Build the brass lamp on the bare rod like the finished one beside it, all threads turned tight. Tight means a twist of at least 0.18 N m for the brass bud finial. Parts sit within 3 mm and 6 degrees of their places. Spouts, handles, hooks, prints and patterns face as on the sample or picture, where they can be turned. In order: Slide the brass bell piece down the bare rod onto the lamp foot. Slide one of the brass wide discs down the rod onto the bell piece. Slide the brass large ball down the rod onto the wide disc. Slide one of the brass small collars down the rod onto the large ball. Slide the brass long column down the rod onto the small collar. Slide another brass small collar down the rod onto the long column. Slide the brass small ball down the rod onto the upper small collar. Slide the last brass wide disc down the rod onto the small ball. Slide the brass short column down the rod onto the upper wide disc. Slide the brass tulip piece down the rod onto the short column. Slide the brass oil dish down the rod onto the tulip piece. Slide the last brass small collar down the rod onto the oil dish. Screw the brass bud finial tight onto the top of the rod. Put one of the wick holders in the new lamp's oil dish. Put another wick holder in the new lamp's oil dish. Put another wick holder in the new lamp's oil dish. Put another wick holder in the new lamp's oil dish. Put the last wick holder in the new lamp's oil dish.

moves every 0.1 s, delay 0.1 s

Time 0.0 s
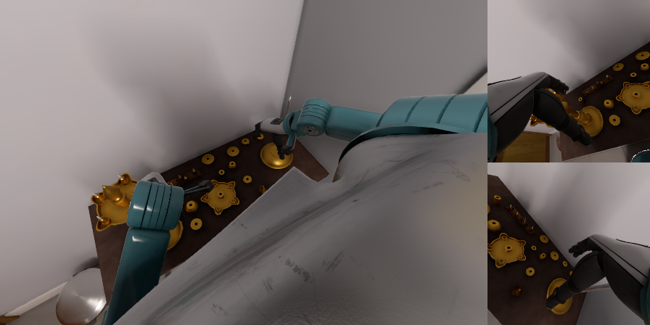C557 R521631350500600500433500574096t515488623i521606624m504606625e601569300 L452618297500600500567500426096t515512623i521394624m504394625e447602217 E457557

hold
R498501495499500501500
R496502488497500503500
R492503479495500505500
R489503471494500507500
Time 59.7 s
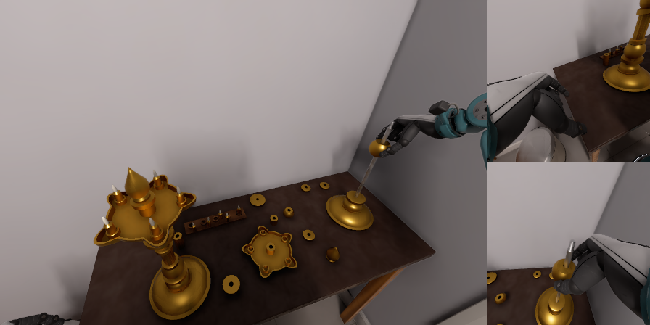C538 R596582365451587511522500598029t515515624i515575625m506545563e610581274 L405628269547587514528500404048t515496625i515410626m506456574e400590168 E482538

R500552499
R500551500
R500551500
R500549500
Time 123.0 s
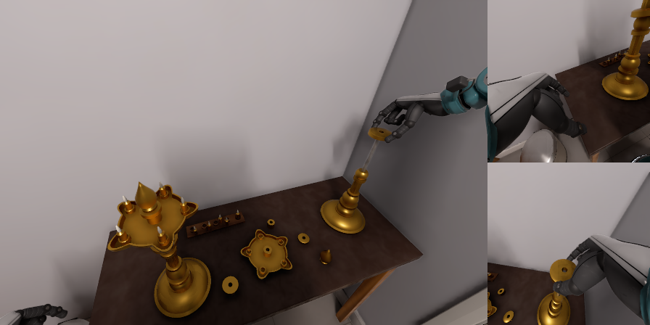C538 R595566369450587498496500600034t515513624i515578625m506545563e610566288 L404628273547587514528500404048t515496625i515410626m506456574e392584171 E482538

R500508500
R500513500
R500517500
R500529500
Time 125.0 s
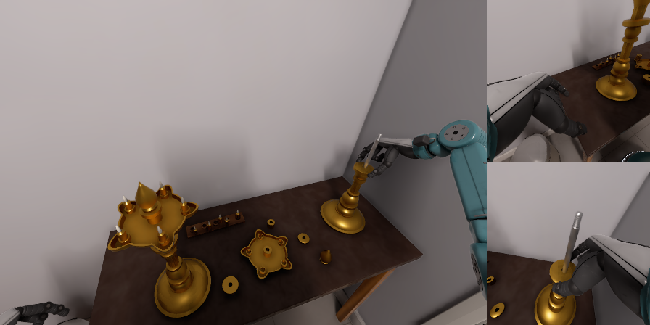C538 R596597369450587498496500600037t516510624i515581625m506545563e606580281 L404626274556582509516499401048t515496625i515410626m506456574e388582174 E482538

R508483500500501499500t500492500i500509500m500499504 L496493499501508492500
R506474499500503498500t500494500m500499507 L493492497501507493500
R506462498500505497500m500499507 L492493497501506494500
R506452497500506496500m500500506 L494495497501504496500
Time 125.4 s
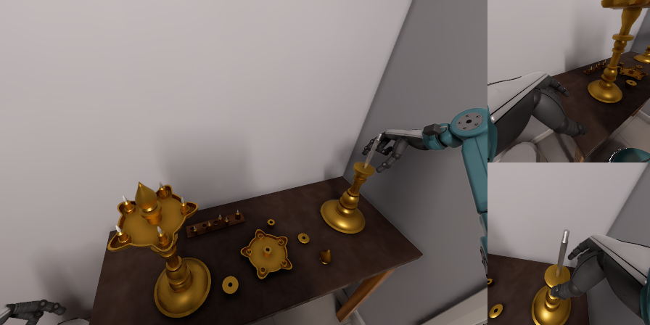C538 R599586369452588500500500600047t516504624i515589625m506543569e609575282 L402623272566575503506500400048t515496625i515410626m506456574e386582177 E482538

R504447496499506495500m500500504 L497497498500502498500
R500447494499505495500m500500503
R491449490500503496500
R480456486500500496500
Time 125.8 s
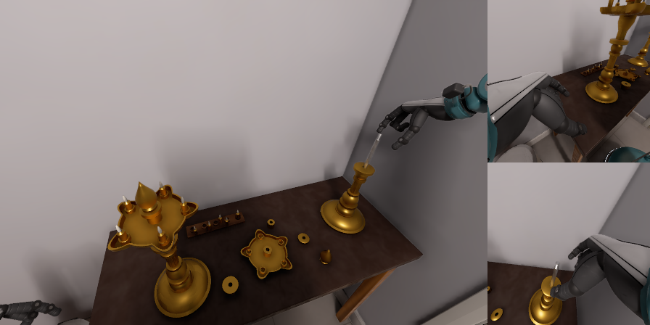C538 R599564366459591503507500600048t516503624i515590625m506543574e613565284 L401622272567574502504500400048t515496625i515410626m506456574e386582178 E482538

R467477484500494497500
R457500484500488499500
R454519486500485501500
R456529489500485502500
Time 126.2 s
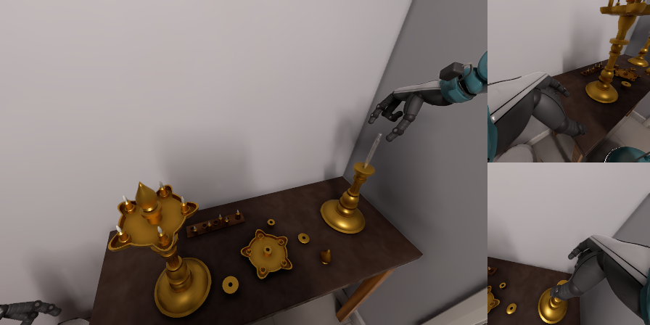C538 R582561360461592498494500600048t515503624i515590625m506543574e611567285 L401622272567574502504499400048t515496625i515410626m506456574e386582178 E482538

R459534491499485502500
R460536493499484501500t500501500
R462539495500484501500
R463540496500485502500
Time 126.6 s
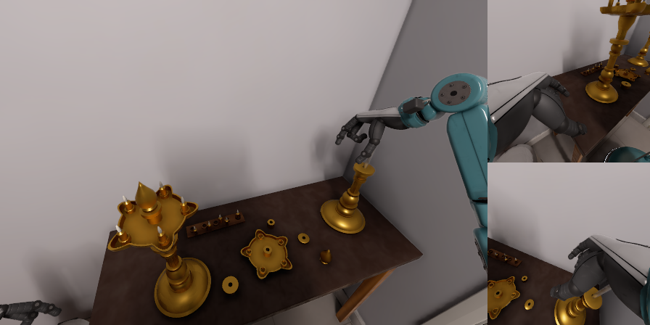C538 R565577356461592488471500596047t516504624i515590625m506543574e606577284 L401622272567574502504499400048t515496625i515410626m506456574e386582178 E482538

R465542497499485502500
R466543498499485501500
R467544500500485501500
R468544501500485501500
